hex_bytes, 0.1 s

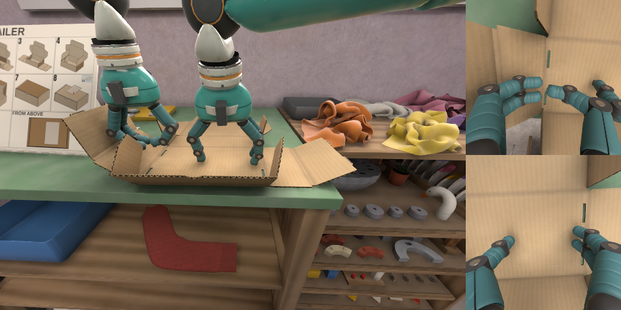R -11 169 311, 4 97 26, 100 -3 -2, 91, tips 0 -55 145, 12 53 147, -12 53 147. L -167 152 317, 1 99 13, 100 -1 -1, 5, tips 0 13 128, 12 -9 130, -12 -9 129. Base. Head 0 29. Camera 1039, 0 48 88, 100 0 0

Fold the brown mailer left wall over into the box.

8008008008008008006668008008008008008008008008008FB7F17EA7FE80680EC8E8008217FF8007E38008007D8801800800800800800
